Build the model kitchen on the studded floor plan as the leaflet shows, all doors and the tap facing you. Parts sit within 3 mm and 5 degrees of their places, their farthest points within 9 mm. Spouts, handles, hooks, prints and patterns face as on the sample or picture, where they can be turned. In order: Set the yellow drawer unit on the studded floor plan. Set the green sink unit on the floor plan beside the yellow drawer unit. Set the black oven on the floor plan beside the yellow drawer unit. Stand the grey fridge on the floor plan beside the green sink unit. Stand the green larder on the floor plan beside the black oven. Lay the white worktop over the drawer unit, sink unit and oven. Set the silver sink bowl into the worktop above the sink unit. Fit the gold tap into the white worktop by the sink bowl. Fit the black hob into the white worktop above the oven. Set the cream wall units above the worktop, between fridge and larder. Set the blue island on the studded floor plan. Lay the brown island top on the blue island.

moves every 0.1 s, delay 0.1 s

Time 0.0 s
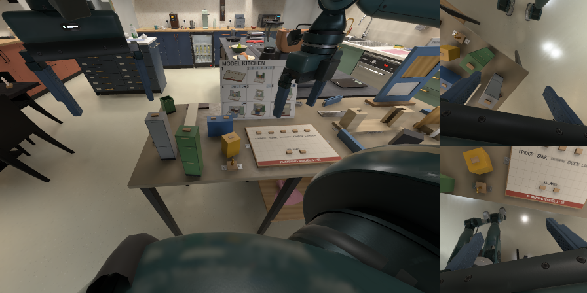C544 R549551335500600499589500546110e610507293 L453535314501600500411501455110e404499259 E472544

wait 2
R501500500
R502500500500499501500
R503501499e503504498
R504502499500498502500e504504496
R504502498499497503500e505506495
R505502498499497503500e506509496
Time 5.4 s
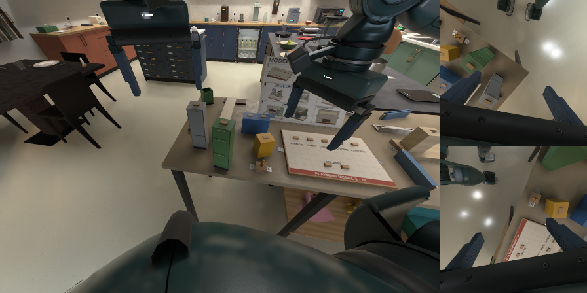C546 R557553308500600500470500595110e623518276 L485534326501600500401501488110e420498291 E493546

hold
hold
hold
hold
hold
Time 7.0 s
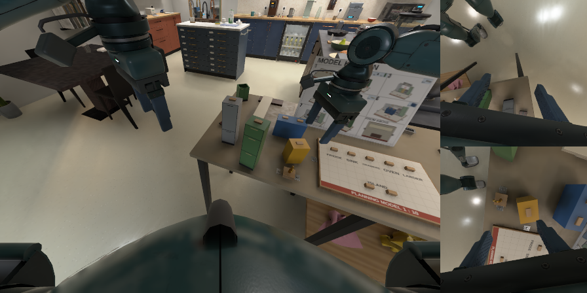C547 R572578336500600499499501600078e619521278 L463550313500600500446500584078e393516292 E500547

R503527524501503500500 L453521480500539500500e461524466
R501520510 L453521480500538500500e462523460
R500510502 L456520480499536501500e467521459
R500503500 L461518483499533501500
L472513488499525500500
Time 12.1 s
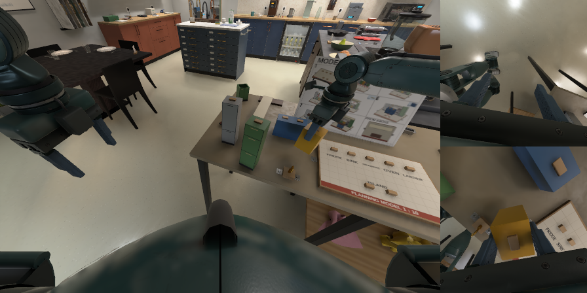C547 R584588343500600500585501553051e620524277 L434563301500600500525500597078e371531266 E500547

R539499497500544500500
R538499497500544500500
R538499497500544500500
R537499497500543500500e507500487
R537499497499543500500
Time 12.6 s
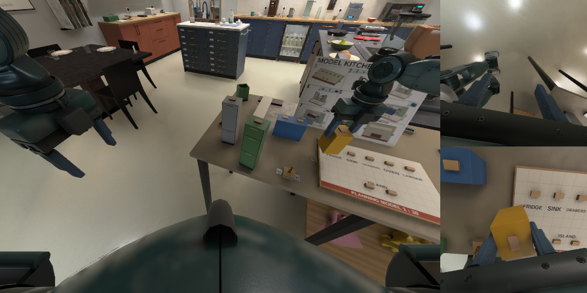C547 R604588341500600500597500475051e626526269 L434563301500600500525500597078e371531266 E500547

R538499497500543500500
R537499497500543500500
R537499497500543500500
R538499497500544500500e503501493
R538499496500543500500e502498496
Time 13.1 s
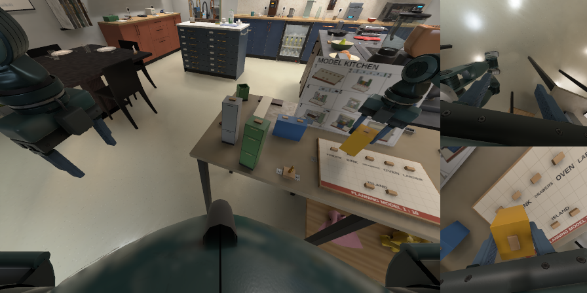C547 R624588339500600500549500413051e628528264 L434563301500600500525500597078e371531266 E500547

R537499497500543501500
R537499497500543501500
R536502497500541500500
R533504497500538500500
R524508498500529500500
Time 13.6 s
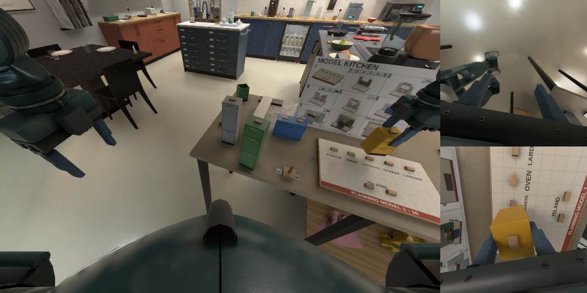C547 R644588338499600500474500403051e628529264 L434563301500600500525500597078e371531266 E500547

R514511499500516499500
R505510500500506499500
R501505500
R500501500
hold
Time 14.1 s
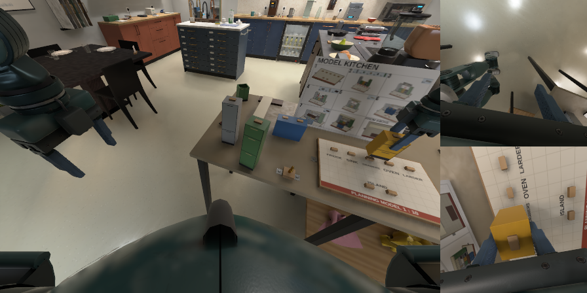C547 R647592337500600500460500408051e628530265 L434563301500600500525500597078e371531266 E500547

hold
R498505500
R496511499499500500500
R496514498499500499500
R497514499499499499500
R498513499
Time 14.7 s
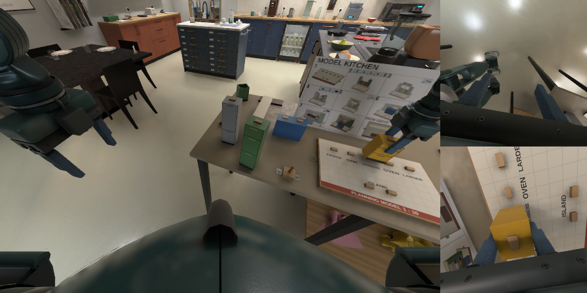C547 R646598337501600499461499408051e628532265 L434563301500600500525500597078e371531266 E500547

R499512500e499500503
R500512500
R500512500
R500511500
hold
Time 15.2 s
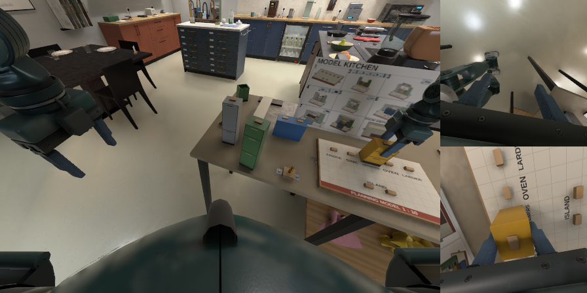C547 R646601337501600499461500408052e628532267 L434563301500600500525500597078e372531267 E500547

hold
R500506500 L494502505500497500500
R500502500500500500516 L485504509500493500500
L471508514500488500500
R500499500 L459512519500483500500
R499491500 L449515522500479500500
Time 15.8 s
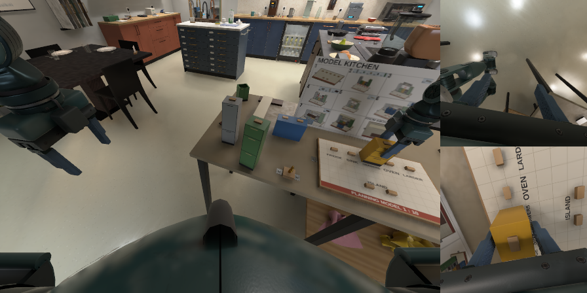C547 R646601337501600499461499408068e628532265 L425566306500600500512500599078e368534259 E500547

R499482500 L445516525500478500500
R499469500 L443517526500477500500
R496459497500499500500 L443517526500477501500
R481459490500496501500 L442517526501476501500
R464467482500493501510e508494477 L443517526501476501500
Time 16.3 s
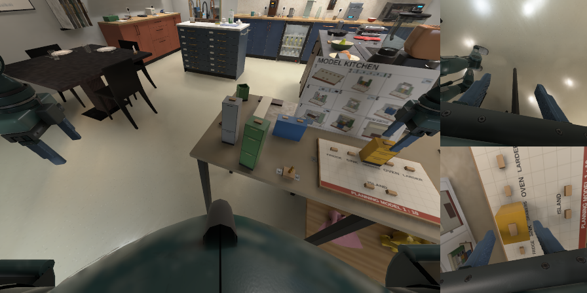C547 R644586336501600500462500408068e629528261 L396575319501600499471501596078e366537252 E500547

R453476477500491500500e508497476 L444516526500477501500
R448483475499490500500 L444516526500477501500
R446487475499490501500 L447516525501478501500
R445488474500490501500e502503492 L453514523501480501500e505499519
R445488474500490501500 L465510518501486501500
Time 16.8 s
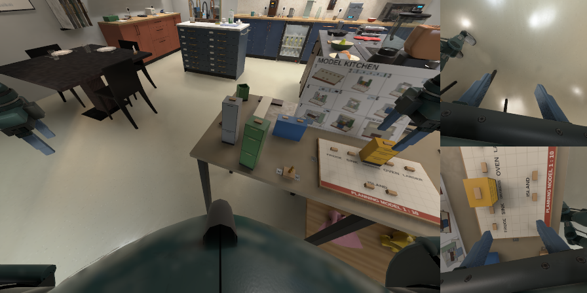C547 R618575324501600500478500402078e633529250 L367583333501600499434501575078e368538259 E500547

R446488474500490501500 L479505512501491501500
R445488474500489501500 L490503506
R444488473499489501500
R444488473499489501500
R446488474499490501500 L500500501500500500500
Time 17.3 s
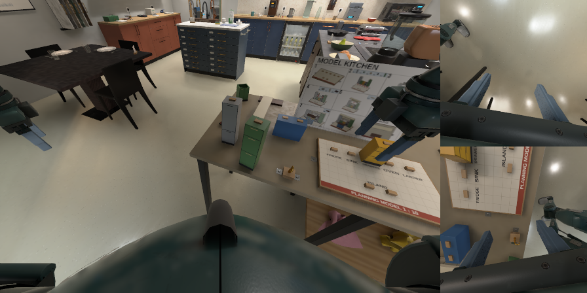C547 R590568310501600501497501400078e632527251 L359586337500600500426500567078e369538262 E500547

R449489476499490501500e493480514
R455490479499491501500
R467493485500494501500
R479496490499496501500 L501499500
R490498495
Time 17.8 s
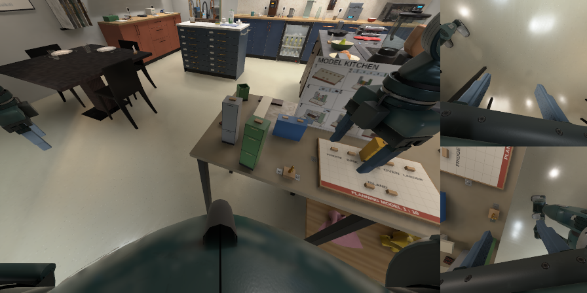C547 R568563300501600501511501401078e629518257 L359585337500600500426500567078e370538263 E500547

hold
R499501500500500501500
hold
hold
B502499495
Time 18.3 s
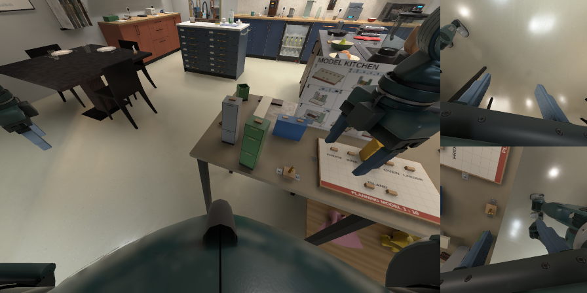C547 R566563299500600500513500401078e628518258 L359585337500600500426500567078e369538263 E500547

B505498486
B509496475
B513495465
B517493456
B520492447
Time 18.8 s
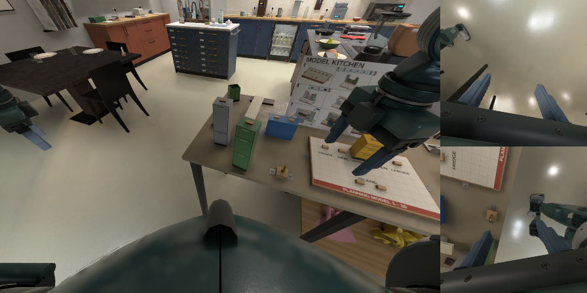C547 R566563299500600500513500401078e629518256 L359585337500600500426500567078e371538266 E500547

B523490440
B525489433
B527488428
B528487424
B529486421
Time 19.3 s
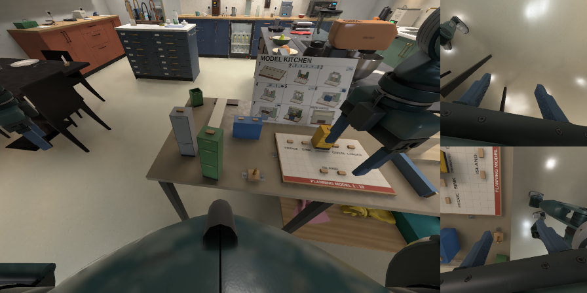C547 R566563299500600500513500401078e630518255 L359585337500600500426500567078e371538268 E500547

B530486418
R501500500 B530487419
B529487420
B528487423
B527487426
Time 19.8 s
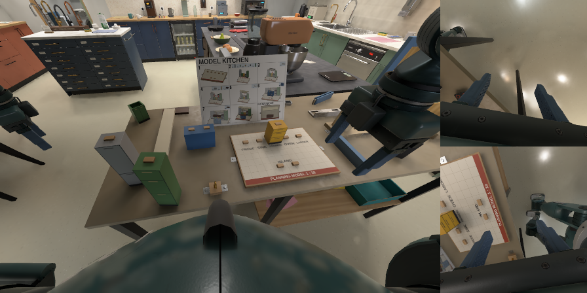C547 R566563299500600500513500401078e630518255 L359585337500600500426500567078e371538268 E500547

B526488431
B523490437
B520492445
B517493453
B515494462
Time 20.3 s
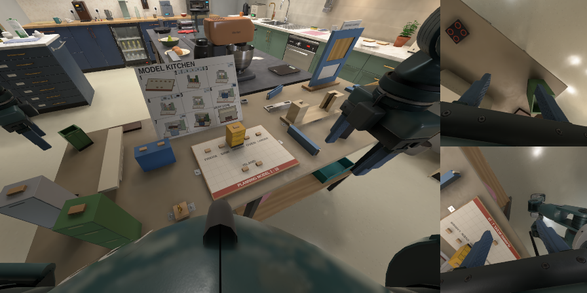C547 R566563299499600500513500401078e629518256 L359585337500600500426500567078e370538266 E500547

B511495472
B507497482
B503499492
hold
hold
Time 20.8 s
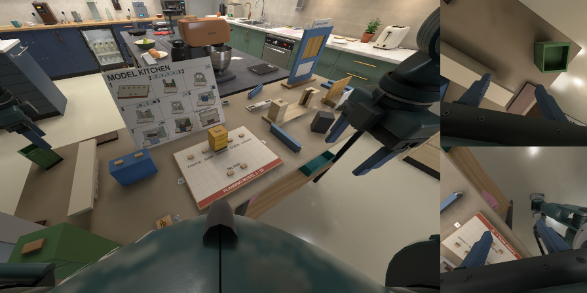C547 R566563299500600500513500401078e628518258 L359585337500600500426500567078e369538263 E500547

hold
hold
L494500501500498500500
L485499501500494500500
L471498503500489500500
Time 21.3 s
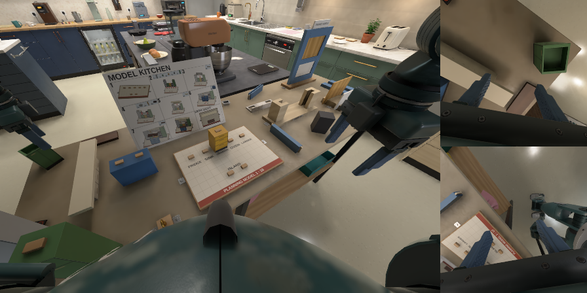C547 R566563299500600500513500401078e628518258 L357585337500600500424500565078e370538264 E500547

L460498505500486500500
L457502505500485500500
L458505505500485501500
L471509503500489501500
L487513501
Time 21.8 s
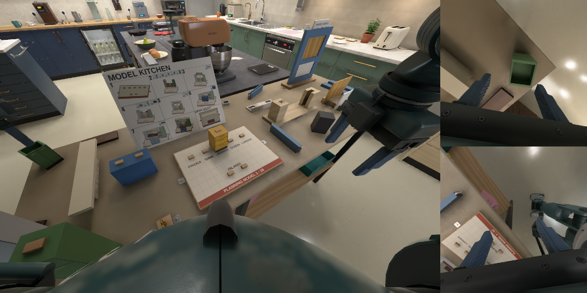C547 R566563299500600500513500401078e628518258 L337586340501600499410501544078e376537276 E500547

L496511500
hold
hold
L501505502501499500500
L502512503
